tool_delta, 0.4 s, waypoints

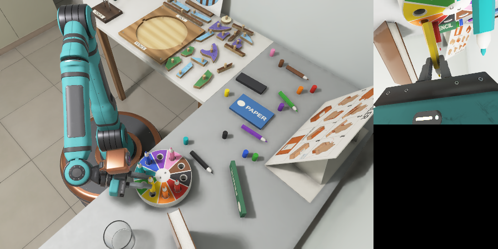R -133 885 346, 97 23 -5, 6 -2 100, 19. Base. Camera 1027, -1 84 54, 100 1 0

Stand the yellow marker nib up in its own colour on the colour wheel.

R506491498499495498494
